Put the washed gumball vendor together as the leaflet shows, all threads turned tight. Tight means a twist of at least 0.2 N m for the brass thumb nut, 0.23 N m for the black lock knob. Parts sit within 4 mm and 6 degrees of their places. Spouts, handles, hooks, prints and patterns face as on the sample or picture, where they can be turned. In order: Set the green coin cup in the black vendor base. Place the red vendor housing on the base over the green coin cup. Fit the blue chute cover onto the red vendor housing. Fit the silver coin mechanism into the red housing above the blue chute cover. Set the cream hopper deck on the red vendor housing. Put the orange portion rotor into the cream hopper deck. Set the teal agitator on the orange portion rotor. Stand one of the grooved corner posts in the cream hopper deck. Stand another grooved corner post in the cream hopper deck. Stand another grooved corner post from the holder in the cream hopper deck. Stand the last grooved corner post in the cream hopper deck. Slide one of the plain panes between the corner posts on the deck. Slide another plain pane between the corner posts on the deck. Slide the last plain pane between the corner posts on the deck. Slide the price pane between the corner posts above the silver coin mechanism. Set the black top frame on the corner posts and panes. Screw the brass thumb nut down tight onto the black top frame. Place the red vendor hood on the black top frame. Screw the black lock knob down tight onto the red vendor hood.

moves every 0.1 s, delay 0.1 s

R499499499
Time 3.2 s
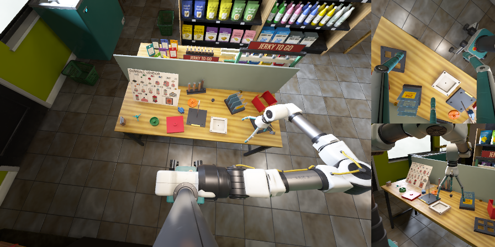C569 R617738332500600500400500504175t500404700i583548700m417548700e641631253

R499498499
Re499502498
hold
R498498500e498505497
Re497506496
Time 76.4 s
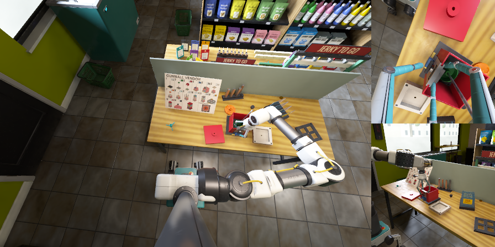C569 R605754338502600506517494598063t500463699i533519699m467519699e643657257

R499475499
R499483499
hold
hold
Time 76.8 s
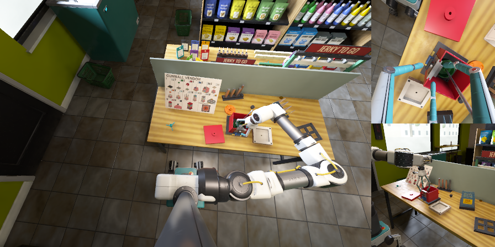C569 R605747338502600506517494598063t500463699i533519699m467519699e644656256

hold
R505494496500502500500t500503500i498498500m502499500
R514491492500505500500t500508500i493496500m507496500
R528491487500509501500t500503500i496498500m504498500
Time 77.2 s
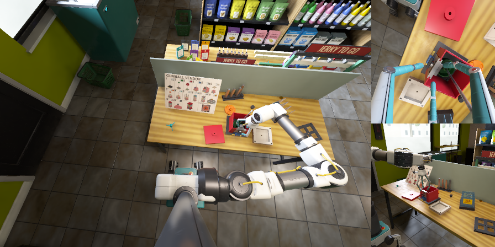C569 R606746337502600506517494598062t500463699i532519699m467519699e644656255

R541494483499512501500t500511498i485491497m515491497
R550498483499515501500t500503500i497498500m502498500
R554501485499517501500t500505499i495497499m505497499
R556506490499518501500t500513497i485491496m515491496
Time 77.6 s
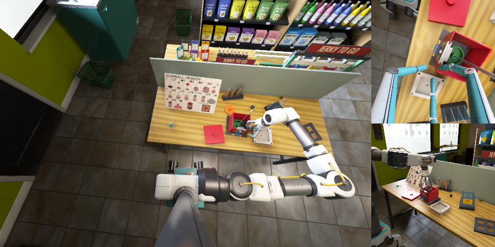C569 R622744332501600505533495594039t500473699i522513698m478513698e644654245

R556512496499518501500t500500501i502501501m499501501
R555517502499518500500
R553520508499517500500
R552521513499517500500
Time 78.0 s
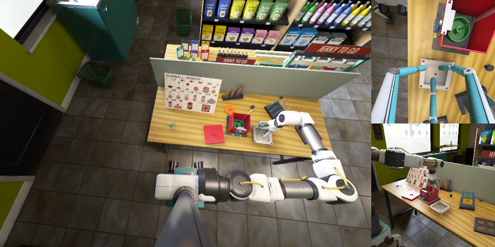C569 R639748330500600503551497586035t500475699i520512699m480512699e644654241

R551521518499517500500t500499500
R548520523499517500500
R545519527499516499500
R539518527499514499500e494508546
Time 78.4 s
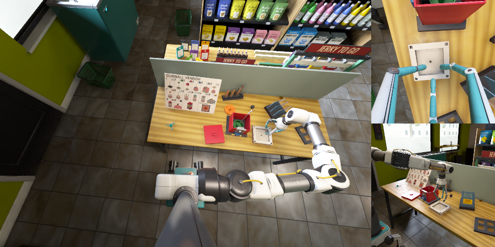C569 R660757338499600501570500571042t500472700i524514700m476514700e644656251

R532517525500512499500
R523513520500508499500
R513512512500505499500
R505508505
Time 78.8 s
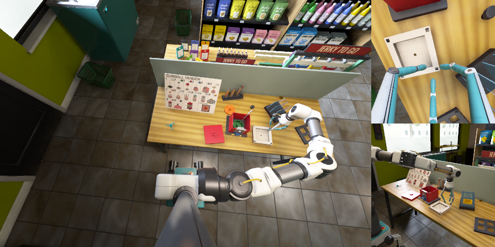C569 R672764346499600500579501561042t500472700i524514700m476514700e641660266

R501504501
hold
hold
hold
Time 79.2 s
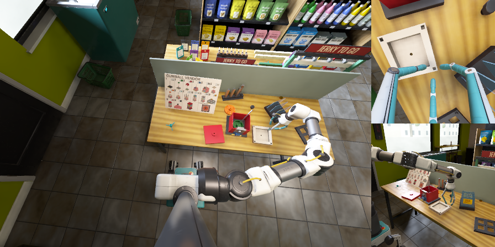C569 R673766347500600500580500560042t500472700i524514700m476514700e640661269

hold
R499504499
R499511499
R499517499
R498519499
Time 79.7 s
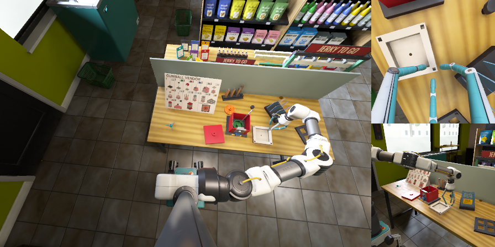C569 R673768347500600500580500560042t500472700i524514700m476514700e640662269

R499517499
R498513498
R498508499
hold
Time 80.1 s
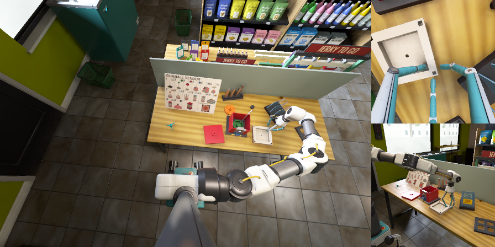C569 R673775347500600500580500560042t500472700i524514700m476514700e639664272

hold
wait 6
Rt500506500i496497500m504497500
hold
Rt500506500i495498500m505498500
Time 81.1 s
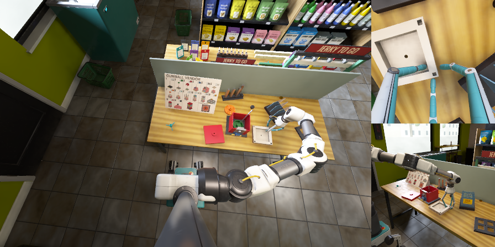C569 R673776347500600500580500560040t500474700i523513700m477513700e639665272

Rt500506500i495498500m505498500
Rt500506500i495498500m505498500
Rt500506500i496497500m504497500
Rt500502499i498499499m502498499
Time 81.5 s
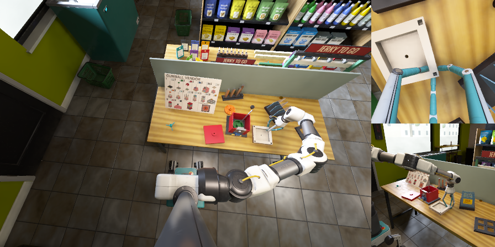C569 R673776347500600500580500560027t500481700i518510700m483511700e639665272

R499498498t500516494i480488492m520488492
Rt500531486i463478480m538478480
Rt500540480i452471470m548471470
R498493499t500539481i453471471m547471471
R498485499t500535484i458472475m543473475
R498478499t500527490i467477483m534477483
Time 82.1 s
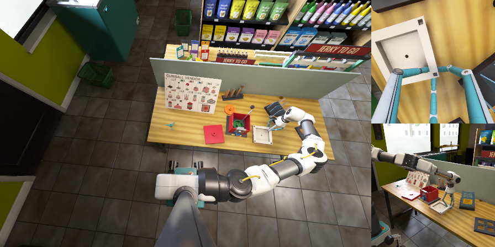C569 R673776347500600500580500560020t500485698i514511698m486510699e639665272

R498475499t500526490i468477484m533478483
R498478499t500528488i465476481m536476481
R499485499t500533486i461474478m540474478
Rt500536483i457472474m544472474
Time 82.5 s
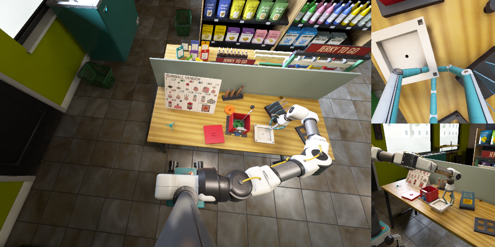C569 R673769347500600500580500560021t500485698i514510698m486510699e640662269

Rt500538482i455470472m546471472
hold
hold
R495488500
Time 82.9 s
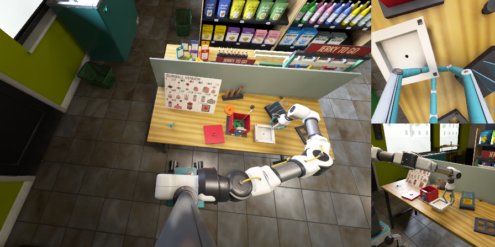C569 R673767347500600500580500560020t500485698i514510698m486510698e640662269

R491477501
R485462504500501500500
R481452505
R478444507
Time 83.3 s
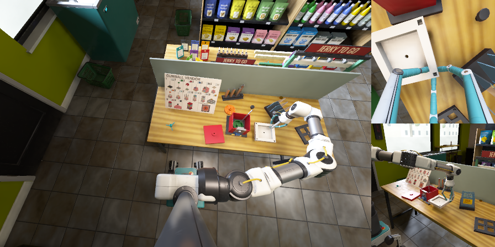C569 R670759348500600500580500560020t500485698i514510698m486510698e641660267

R477441508
R477439508499501501500
R476439508
R476439508
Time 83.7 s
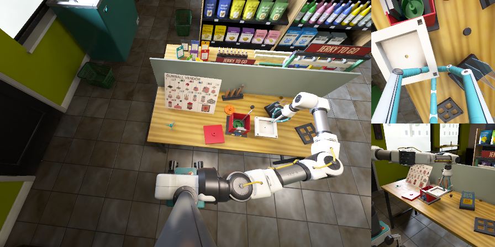C569 R662738352500600500581500559020t500485698i514510698m486510698e642655264

R476439508
R477439508i455469472m545470472
R476439508
R477440507499501500500
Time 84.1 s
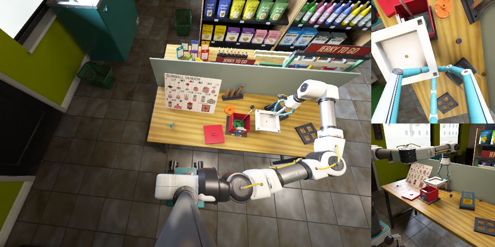C569 R654716355500600500581500559020t500485698i514510698m486510698e641652266

R476441508
R473447509
R468457511e492480519
R459473515499501501500e492483519
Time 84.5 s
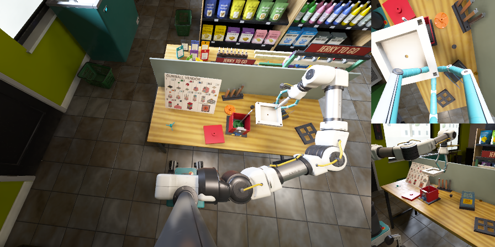C569 R646697358500600500581500558020t500485698i514510698m486510698e640647271

R451487518e491488522
R452500518e491495523
R460507515499501500500
R475510508
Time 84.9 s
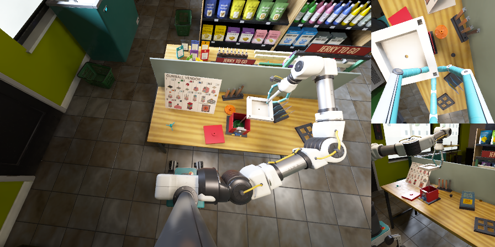C569 R630692365499600498582501557020t500485698i514510698m486510698e637642278

R487511503
R496508500
R499504499i456469472m545469472
hold
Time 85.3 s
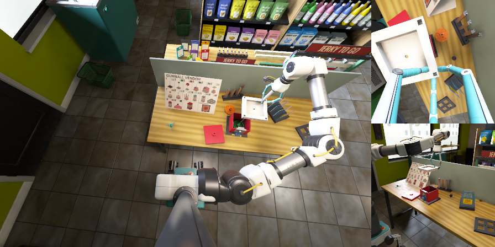C569 R625696366500600498582502557020t500485698i514510698m486510698e636642281

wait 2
R498499499
R498500499500501501500
R498503499
R499506499
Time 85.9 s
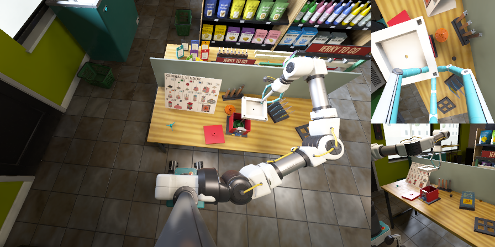C569 R625696366499600498582502557020t500485698i514509698m486510698e636642281

R499508498
R499507498
R498504498
R498502499m544468472
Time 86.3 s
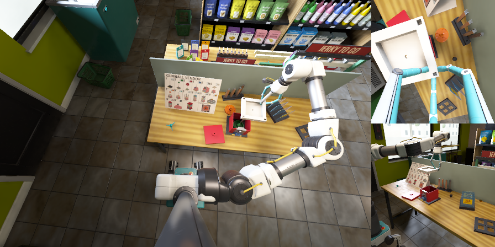C569 R625699366498600498583502556020t500485698i514509698m486510698e637643280

hold
hold
hold
R499505499
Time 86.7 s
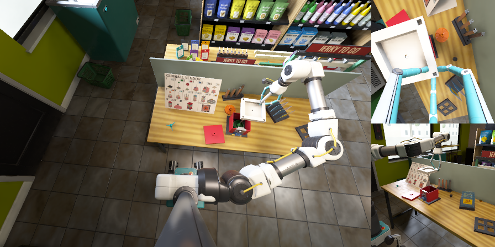C569 R625700366499600498583502556020t500484698i514509698m486509698e637644280

R499513499
R499523499
R499531499
R499536499
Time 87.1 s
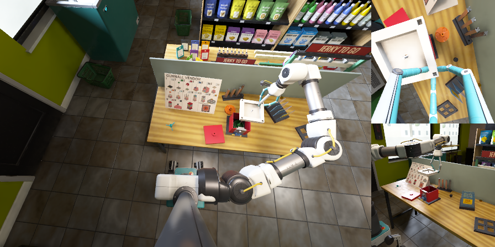C569 R625705366498600498583502556020t500484698i514509698m486509698e637645280

R499539498
R499539498
R499540499t500532486i463472478m538472477
R499540499t500527490i470476484m531476483
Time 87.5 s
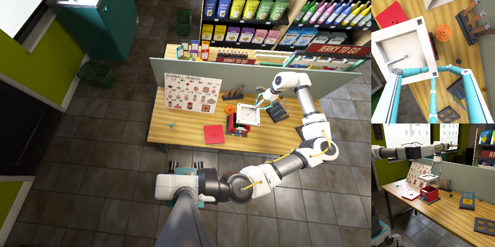C569 R625721366499600498583502556020t500484698i514509698m486509698e638649279

R499540499t500527490
R499538499e499508503
R499535499t500529489i469478484
R498528499
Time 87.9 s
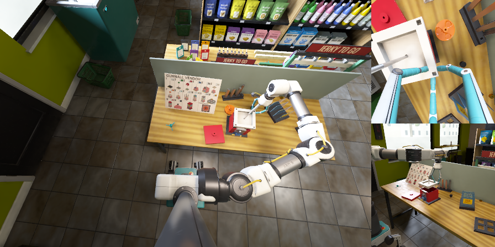C569 R625734366499600498583503556021t500483699i515507698m486508698e638653279

R498521498m530477484
R499514498
R499511498
R499509499
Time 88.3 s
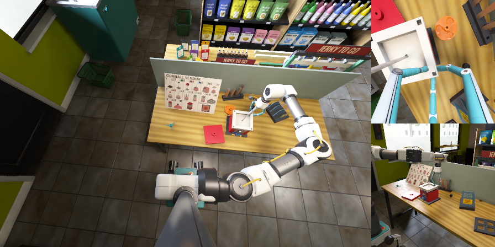C569 R625744366498600498583502556021t500483699i515508698m486508698e637655280

R498507499t500533486i465475480m535474480
R498504499t500537484i460473477m539472476
R498502499t500540482i456471473m544469472
Rm543469472
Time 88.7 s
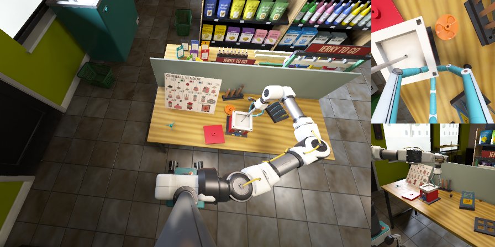C569 R625747366498600498583503556020t500483699i515508698m486508698e637656281

Rt500539482
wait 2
R499499499500500499500t500521492i477484489m523483489
Rt500500501i500500501m500500501
R499498499t500499500i501500500m499500500
Rt500499500i501501500m499501500
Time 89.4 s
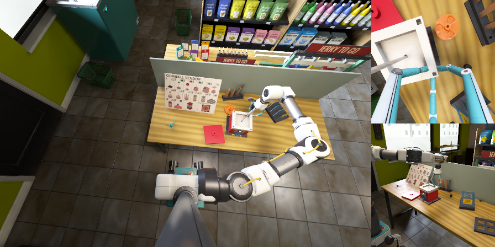C569 R625747367499600498583502556021t500483699i515508698m486508698e637656281

R499499499t500499499i501501499m499500499
Rt500498500i501501500m498501500
Rt500495500i504503500m495503500
Rt500493501i504503501
Rt500495501
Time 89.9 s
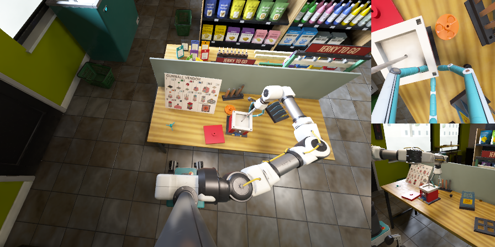C569 R626747367499600498583502556030t500478699i518510699m482511699e637656281

Rt500499501m499501501
Rt500501500m499500501
Ri501500500
R499493499
R499483499
R499468499
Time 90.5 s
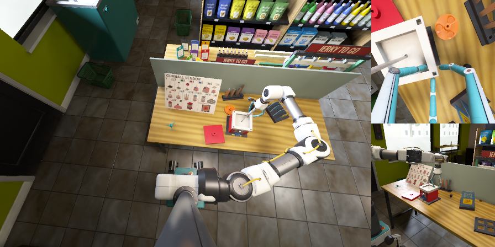C569 R625746367499600498583502556038t500475700i522512699m478512700e637656281

R498453498
R498441499
R499436499
R497444500500503501500
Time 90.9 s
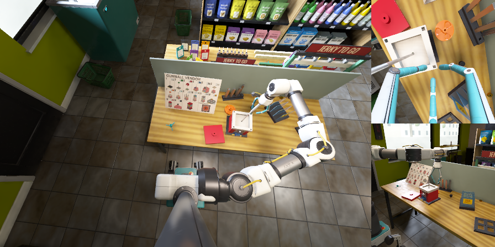C569 R625733367499600498583502556038t500475700i522512699m478512700e638653279

R495459503500509501500
R490481508500518503500e496494510
R486503514499528505500e494500515
R482519518499536506500e493506517
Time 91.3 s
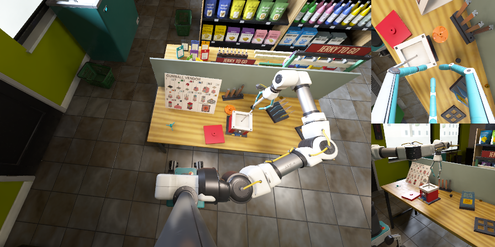C569 R623717369496600499590504544038t500475700i522512699m478512700e637649281

R480527520498540507500e493510516
R480529521498541507500e492511518
R480529521497541508500
R480529521496541508500
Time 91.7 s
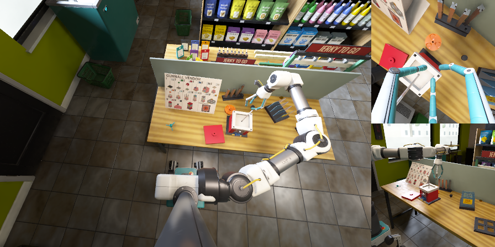C569 R617725375488599500599512502038t500475700i522512699m478512700e635651286

R480530520495542508500
R480531520494541508500
R479533520493541508500
R479537520492540509500
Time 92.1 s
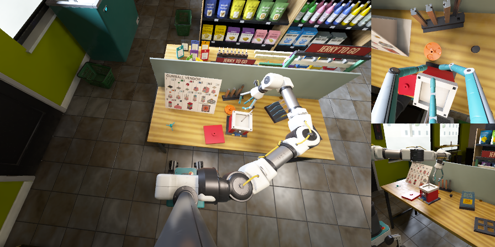C569 R609739385477597502582520447038t500475700i522512699m478512700e631657293

R480542520491540509500
R483544518492535508500
R486541513493527506500
R490534508496518504500
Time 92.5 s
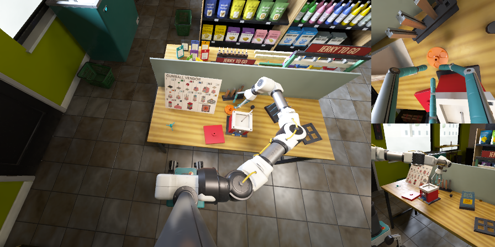C569 R602754392468595504546519413038t500475700i522512699m478512700e626665300

R493526504498511502500
R496517502
R498509500500502500500
hold
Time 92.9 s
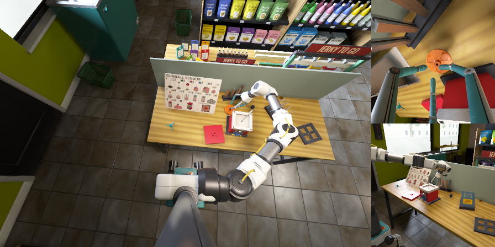C569 R600763394466594505534517408038t500475700i522512699m478512700e623671303

hold
hold
R499505498t500502500i498499500m502499500e497502504
R500513499t500506498i493496498m507496498
R499520499t500502500i498499500m502499500
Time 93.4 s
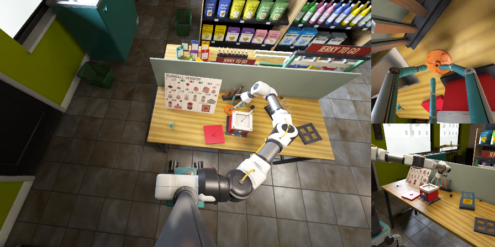C569 R600764394466594505534517407037t500475700i522512699m478512700e622671303

R499522499500501500500
R498520498
R499515498
R500509499
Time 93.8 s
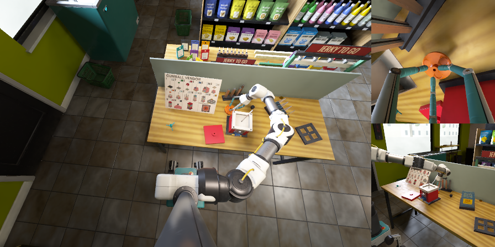C569 R600771394466594505533517407032t500477699i519511699m481511700e620675305

R499504499
hold
hold
hold
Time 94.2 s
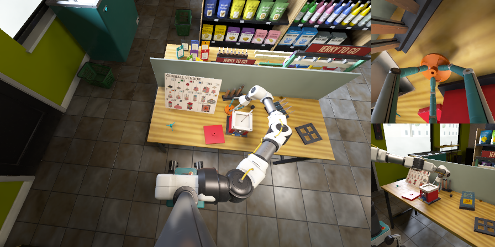C569 R600775394466594505533517407032t500477700i519511699m480511700e620676305

Ri501501501
hold
Rt500505500i496498501m505498500
Ri496498500
Rt500505500i495497500m505497500
Rt500505500i495497500m505497500
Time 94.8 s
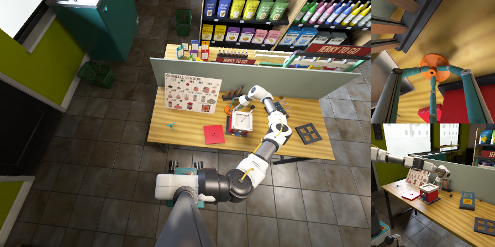C569 R600775394466594505533517407024t500481700i515509700m484509700e620676305

Rt500501500i495497500m500499500
Ri499499500
Rt500506498i494496497m508495497
Rt500511497i490494496m514492495
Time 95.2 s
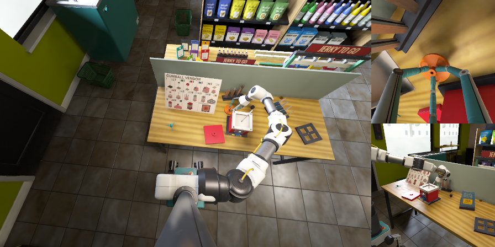C569 R600775394466594505533517407021t500482700i513507700m484509700e620676305

R499493499t500511497i490494496
R499484499
R499470499t500509497
R499455498i490493496
